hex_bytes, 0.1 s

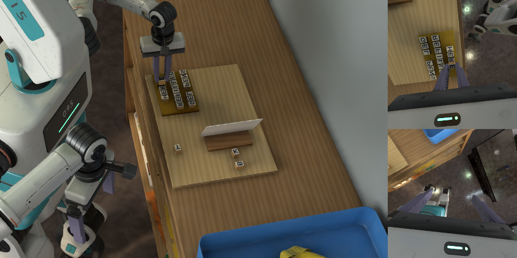R -142 1197 705, 0 100 0, -37 0 -93, 128. L -9 1432 1347, 1 100 0, -97 0 -24, 21. Base. Camera 1507, 5 78 62, 100 -7 0

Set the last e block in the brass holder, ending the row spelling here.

8008008008008008000007F67FB8127FA8057FAFFF800800800
